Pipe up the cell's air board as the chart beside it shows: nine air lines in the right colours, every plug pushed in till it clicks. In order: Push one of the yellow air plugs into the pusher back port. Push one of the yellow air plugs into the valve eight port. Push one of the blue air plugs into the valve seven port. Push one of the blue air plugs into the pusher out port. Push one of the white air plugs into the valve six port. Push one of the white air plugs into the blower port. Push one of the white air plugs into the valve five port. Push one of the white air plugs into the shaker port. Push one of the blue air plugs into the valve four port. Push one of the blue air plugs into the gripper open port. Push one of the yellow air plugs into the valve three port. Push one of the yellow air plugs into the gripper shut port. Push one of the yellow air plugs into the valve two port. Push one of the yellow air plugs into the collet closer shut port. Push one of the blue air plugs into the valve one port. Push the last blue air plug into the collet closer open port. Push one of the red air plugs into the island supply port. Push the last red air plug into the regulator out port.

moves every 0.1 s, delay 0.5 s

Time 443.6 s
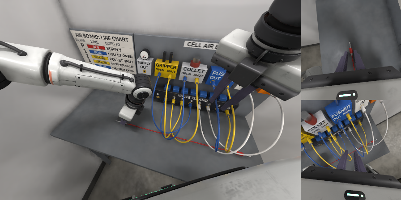C547 R551559299514596523560510421025e616504282 L468614319461591512530500595025e431519286 E487547

hold
L500502500500500499476
hold
L500502500500500500500
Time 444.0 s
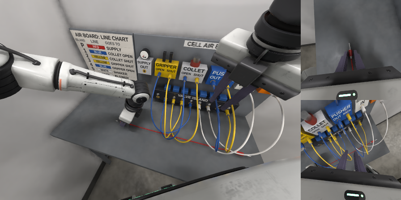C547 R551558299514596523560510421025e616504282 L466621320460591511527500596025e432523287 E487547

hold
hold
L499502500
hold
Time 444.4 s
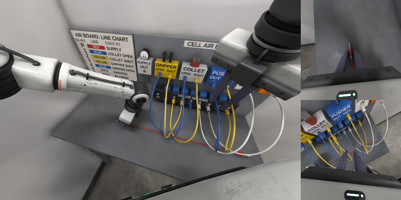C547 R551558299514596523560510421025e616504282 L466621320461591511527500596025e432523287 E487547

hold
R494500502 L494494502
R487500504 L487485504
R477500506e480485512 L478472507
R469500508e472481515 L472462508
